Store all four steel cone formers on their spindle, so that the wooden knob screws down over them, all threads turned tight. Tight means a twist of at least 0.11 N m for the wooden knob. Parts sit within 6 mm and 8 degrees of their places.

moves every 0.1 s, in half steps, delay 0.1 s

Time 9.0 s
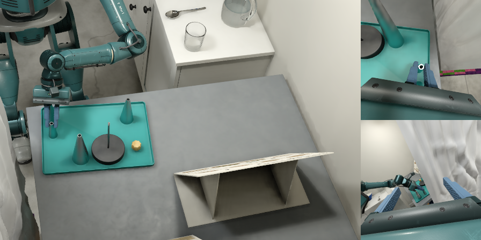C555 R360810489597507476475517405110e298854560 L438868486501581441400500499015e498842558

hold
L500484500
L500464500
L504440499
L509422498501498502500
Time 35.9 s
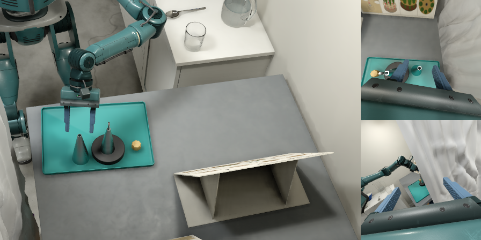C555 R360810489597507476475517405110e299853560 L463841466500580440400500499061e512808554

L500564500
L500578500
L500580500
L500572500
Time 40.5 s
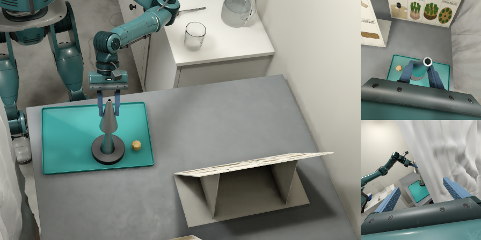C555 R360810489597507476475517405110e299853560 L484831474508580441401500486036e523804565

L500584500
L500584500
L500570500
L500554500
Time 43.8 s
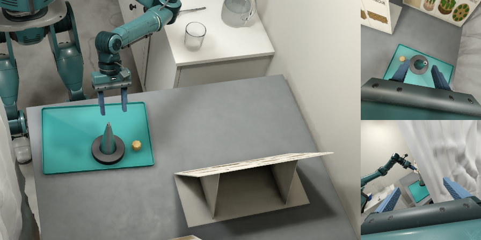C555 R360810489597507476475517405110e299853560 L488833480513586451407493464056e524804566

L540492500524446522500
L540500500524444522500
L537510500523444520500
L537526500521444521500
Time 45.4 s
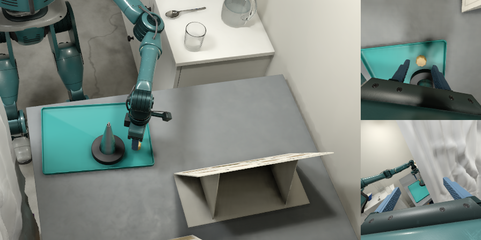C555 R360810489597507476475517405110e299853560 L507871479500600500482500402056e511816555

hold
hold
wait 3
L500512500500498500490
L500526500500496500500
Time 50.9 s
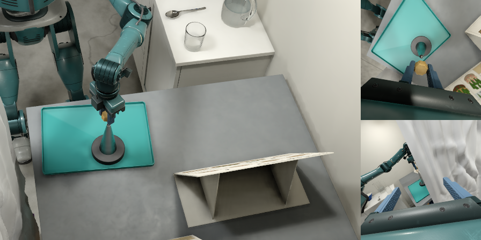C555 R360810489597507476475517405110e299853560 L483832473500600500564500423031e500797544

L511528509
L505528503
L501522502
L500516500
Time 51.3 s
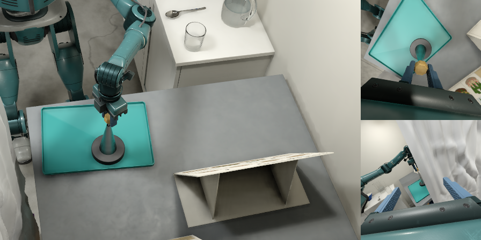C555 R360810489597507476475517405110e299853560 L485838475500600500564500423031e503800546

L500512500
L500510500
hold
L500512500
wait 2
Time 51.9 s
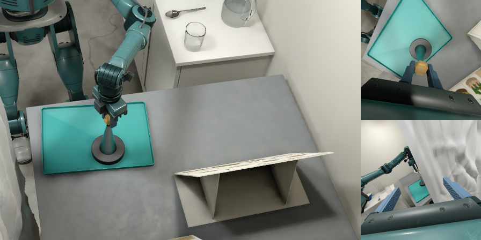C555 R360810489597507476475517405110e299853560 L485839475500600499564499423031e503802546

L500500500
L499488498
L496474495
L490468495
L489474493
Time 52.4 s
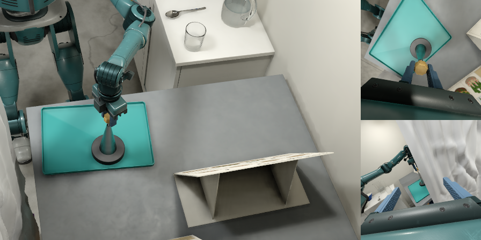C555 R360810489597507476475517405110e299853560 L484835474500600500564500423031e502800545

L493480492500498500500
L496488495
L497494497
hold
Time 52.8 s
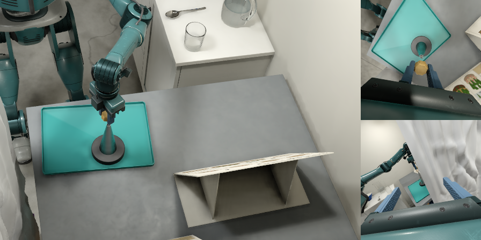C555 R360810489597507476475517405110e299853560 L482832473500600500564500423031e500797544

hold
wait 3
L505510506
L512522511
L511528509
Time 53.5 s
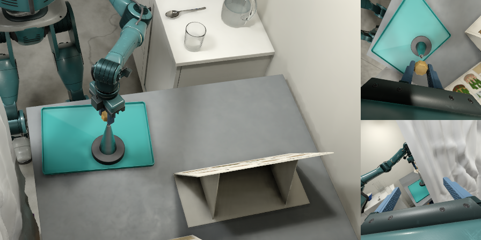C555 R360810489597507476475517405110e299853560 L483832473500600500564500423031e500797544

L504528505
L500522500
L500516500
L500512500
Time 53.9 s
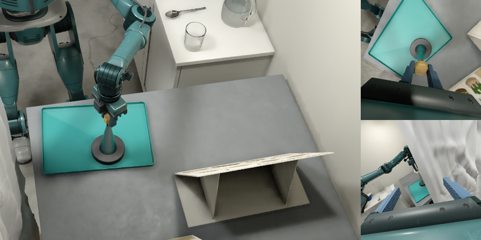C555 R360810489597507476475517405110e299853560 L484838475500600500564500423031e503801545

L500510500
hold
hold
L500500500
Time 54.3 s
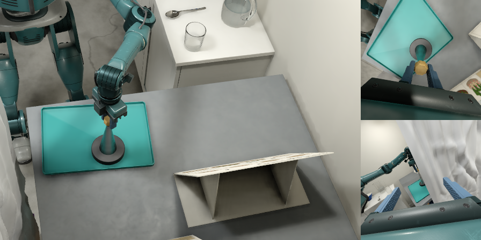C555 R360810489597507476475517405110e299853560 L484840475500600500564500423031e503802546

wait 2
L500506500
L500510500
L500508500
L501504502500504500500
L501504502500526500500
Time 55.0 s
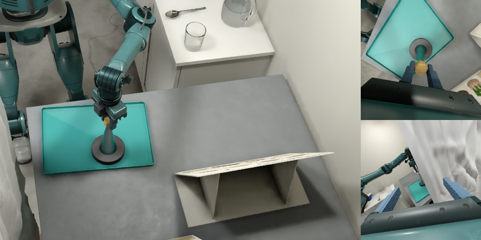C555 R360810489597507476475517405110e299853560 L484841475500600500564500423031e503803546

L501504502500554500500
L501504502500582500500
L501504502500600500500
L501504502500610500500
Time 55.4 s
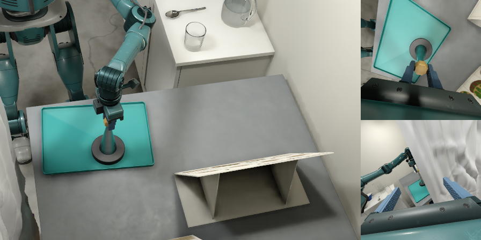C555 R360810489597507476475517405110e299853560 L484841475500600500533500406031e503802546

L501504502500612500500
L501504502499610498500
L500504500499612498500
L500504500500610500500
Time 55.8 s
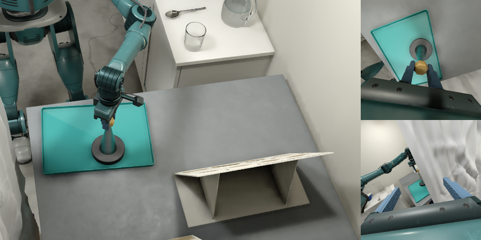C555 R360810489597507476475517405110e299853560 L484841475500600500454500411031e504801546

L500504500500612500500
L500504500500610500500
L500504500500612500500
L500504500500612500500
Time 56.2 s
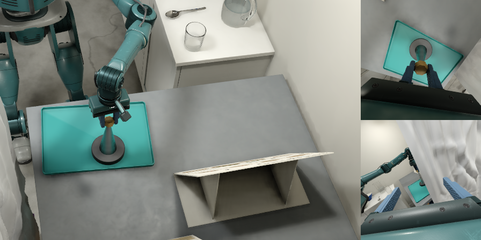C555 R360810489597507476475517405110e299853560 L484842475500600500404500472031e504800546

L500504500500612500500
L500504500500610500500
L500504500500612500500
L500504500500612500500
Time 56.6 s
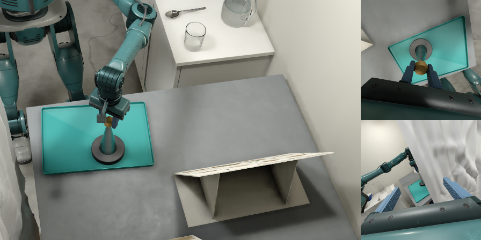C555 R360810489597507476475517405110e299853560 L484842475500600500414500551031e504799546

L498504501500612500500
L498504501500612500500
L498504501500610500500
L498504501500612500500
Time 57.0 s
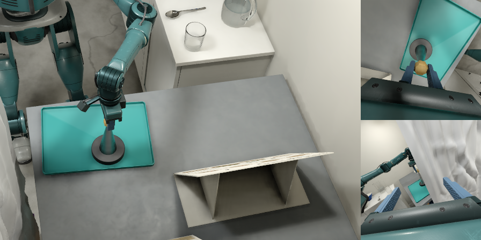C555 R360810489597507476475517405110e299853560 L484842475500600500479500598031e504798546

L498504501500612500500
L498504501500612500500
L498504501500610500500
L498504501500610500500
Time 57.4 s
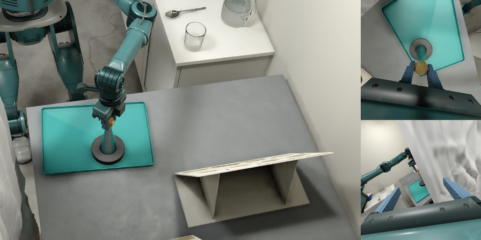C555 R360810489597507476475517405110e299853560 L484842475500600500557500582031e504797546

L498504501500608500500
L498504501500594500500
L500504503500570500500
L500504503500540500500
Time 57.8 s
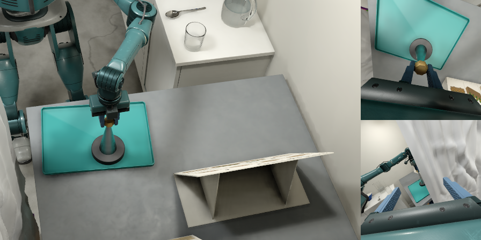C555 R360810489597507476475517405110e299853560 L484842475500600500596500527031e504796546

hold
hold
hold
L500504503500500500510
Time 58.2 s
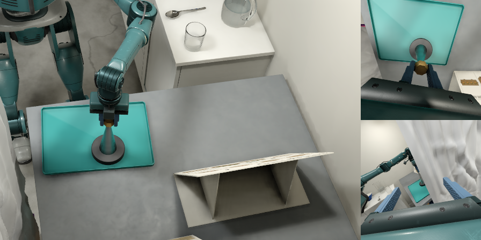C555 R360810489597507476475517405110e299853560 L484842475500600500600500503031e504796547

hold
L500502500
hold
L500500500500486500500
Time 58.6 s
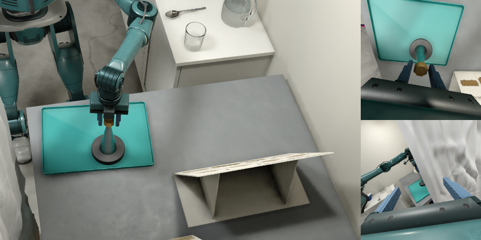C555 R360810489597507476475517405110e299853560 L484842475500600500600500503041e505797547

L500500500500460500500
L500500500500432500500
L500500500500408500500
L500500500500394500500
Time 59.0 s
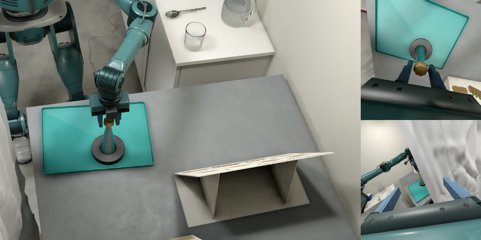C555 R360810489597507476475517405110e299853560 L484842475500600500595500531041e505797547

L500500500500388500500
L500500500498388501500
L500498500498386501500
L500498500501386502500
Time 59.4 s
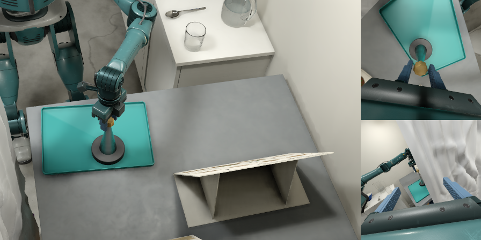C555 R360810489597507476475517405110e299853560 L484842475500600500544500590041e505797547

L499500498501388502500e496508495
L499500498500388500500
L500500500500390500500
L500500500500388500500
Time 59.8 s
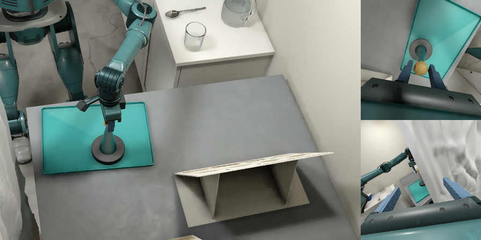C555 R360810489597507476475517405110e299853560 L484842475500600500462500593041e504798546

L501500502500388500500
L500500500500388500500
L500500500500386500500
L500500500500386500500
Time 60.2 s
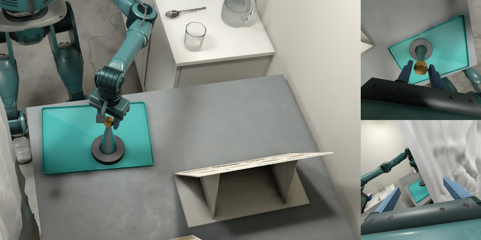C555 R360810489597507476475517405110e299853560 L484842475500600500410500544041e504799546

L500500500500388500500
L500500500500388500500
L500500500500390500500
L500500500500388500500
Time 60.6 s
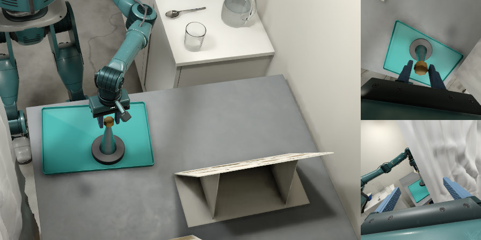C555 R360810489597507476475517405110e299853560 L484842475500600500412500453041e504799546

L500500500500388500500
L500500500500388500500e497512500
L500498500500388500500
L500500500501386502500
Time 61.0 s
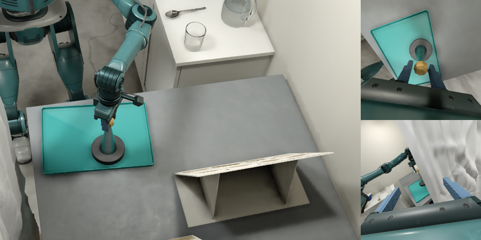C555 R360809489597507476475517405110e299853560 L484842475500600500475500403041e504801546

L500500500501386502500
L500500500500398500500
L500500500500416500500
L500500500500446500500
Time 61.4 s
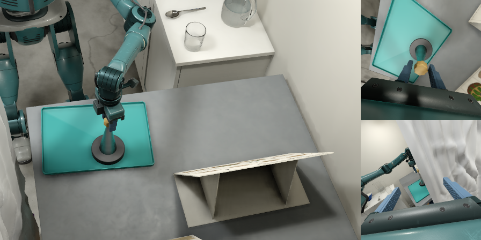C555 R360810489597507476475517405110e299853560 L484842475500600500553500415041e503802546

L500500500500474500500
hold
hold
L500500500500502500479
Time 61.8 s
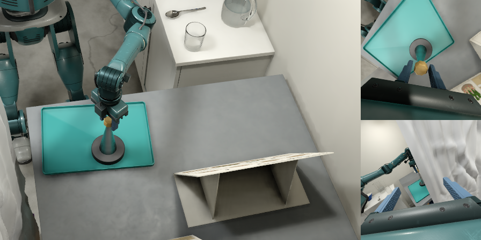C555 R360810489597507476475517405110e299853560 L484842475500600500573500431041e503802546

hold
hold
hold
L500500500500512500500
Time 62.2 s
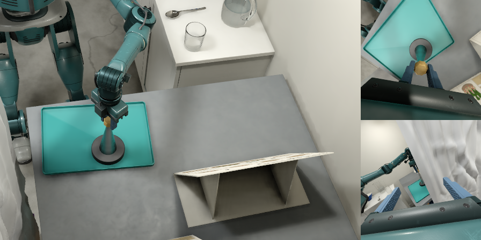C555 R360810489597507476475517405110e299853560 L484842475500600500572500431031e503802546

L500500500500536500500
L500500500500566500500
L500500500500588500500
L500500500500600500500
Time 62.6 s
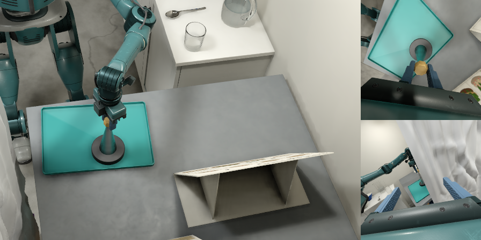C555 R360810489597507476475517405110e299853560 L484842475500600500552500414031e503802546

L500500500500602500500
L500500500500604500500
L500500500500606500500
L500500500500606500500
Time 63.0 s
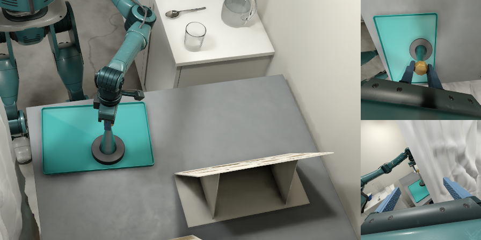C555 R360810489597507476475517405110e299853560 L484842475500600500479500402031e504801546

L500500500500604500500
L500500500500604500500
L500500500500606500500
L500500500500604500500
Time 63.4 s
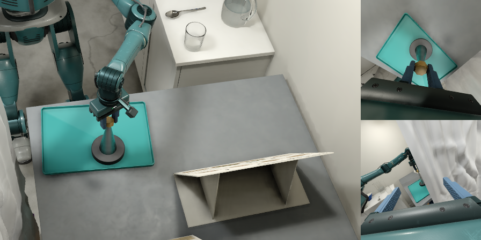C555 R360810489597507476475517405110e299853560 L484842475500600500416500445031e504800546

L500500500498606501500
L500500500498606501500
L500500500500606500500
L500500500500604500500
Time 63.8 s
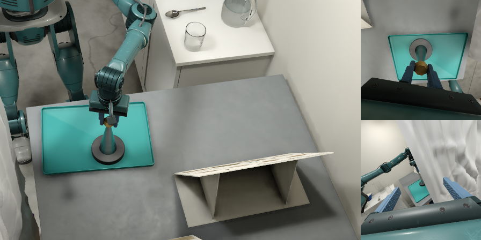C555 R360810489597507476475517405110e299853560 L484842475500600500402500520031e504799546

L500500500500604500500
L500500500500606500500
L500500500500604500500
L500500500500604500500
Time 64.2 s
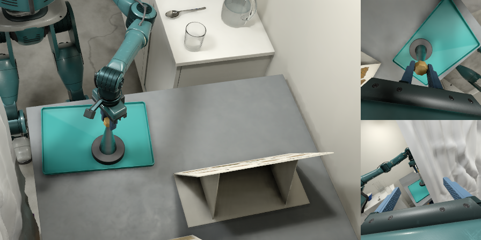C555 R360810489597507476475517405110e299853560 L484842475500600500444500583031e504798546

L500500500500606500500
L500500500500606500500
L500500500500604500500
L500500500500604500500
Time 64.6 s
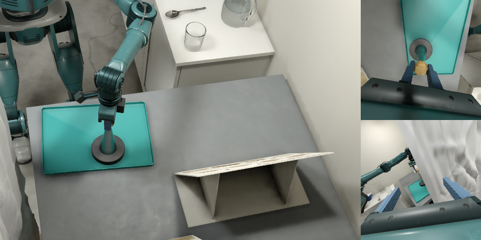C555 R360810489597507476475517405110e299853560 L484842475500600500519500598031e504797546

L500500500500606500500
L500500500500604500500
L500500500500604500500
L500500500500596500500
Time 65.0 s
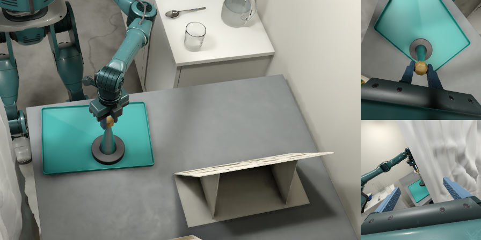C555 R360810489597507476475517405110e299853560 L484842475500600500582500557031e504797546

L500500500500578500500
L500500500500552500500
L500500500500524500500
hold
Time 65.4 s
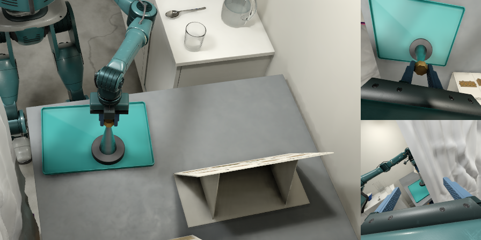C555 R360810489597507476475517405110e299853560 L484842475500600500600500506031e504796547

hold
L500500500500500500510
hold
hold
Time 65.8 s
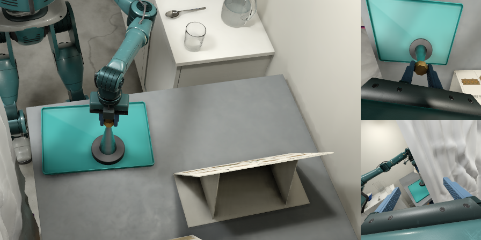C555 R360810489597507476475517405110e299853560 L484842475500600500600500500032e504796547

hold
L500500500500496500500
L500500500500472500500
L500500500500446500500
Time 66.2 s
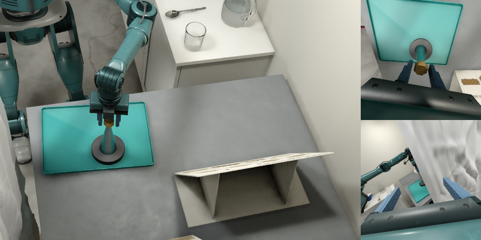C555 R360810489597507476475517405110e299853560 L484842475500600500600500501041e504796547

L500500500500418500500
L500500500500398500500
L500500500500390500500
L500500500498388501500e502512499
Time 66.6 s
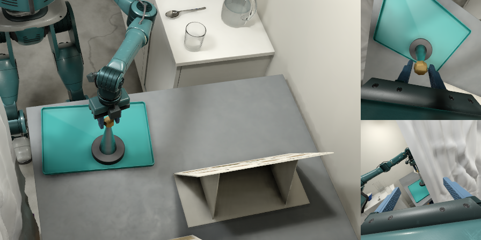C555 R360810489597507476475517405110e299853560 L484842475500600500584500555041e504796547

L500500500498388501500
L500500500500388500500
L500500500500386500500
L498500501501386502500
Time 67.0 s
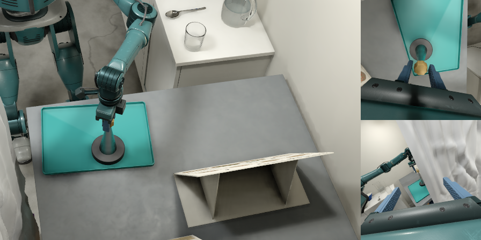C555 R360810489597507476475517405110e299853560 L484842475500600500516500599041e504798546

L500500500501388502500
L500500500500390500500
L500500500500388500500
L500500500500388500500
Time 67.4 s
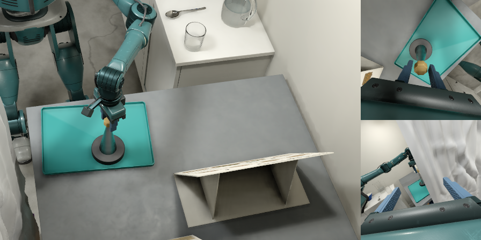C555 R360810489597507476475517405110e299853560 L484842475500600500437500578041e504799546

L500500500500386500500
L500500500500388500500
L501500502500388500500
L500500500500390500500
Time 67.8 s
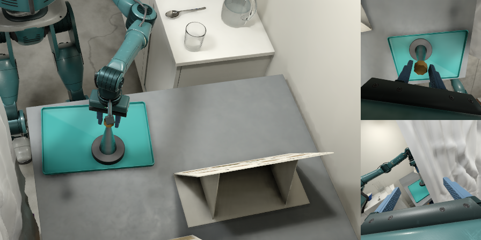C555 R360810489597507476475517405110e299853560 L484842475500600500400500505041e504799546

L500500500500390500500
L500500500500388500500
L500500500500388500500
L500500500500388500500
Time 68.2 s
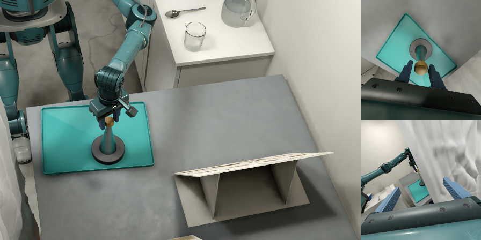C555 R360810489597507476475517405110e299853560 L484842475500600500429500429041e504800546

L500500500500388500500
L500500500501388502500
L500502500501388502500
L500502500500390500500
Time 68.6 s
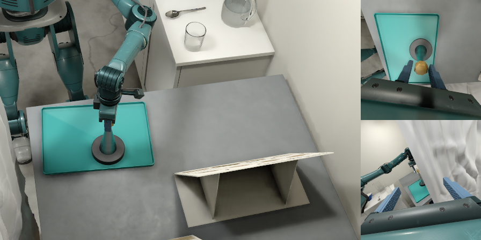C555 R360810489597507476475517405110e299853560 L484842475500600500504500400041e504801546

L500500500500406500500
L501500502500430500500
L500500500500460500500
hold
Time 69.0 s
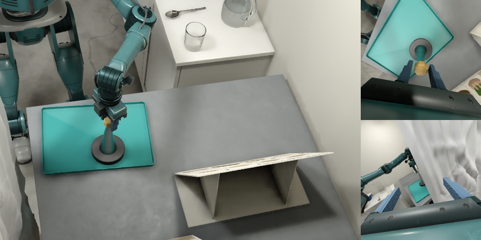C555 R360810489597507476475517405110e299853560 L484842475500600500567500426041e504802546

hold
L500500500500502500479
hold
L500500500500500500500
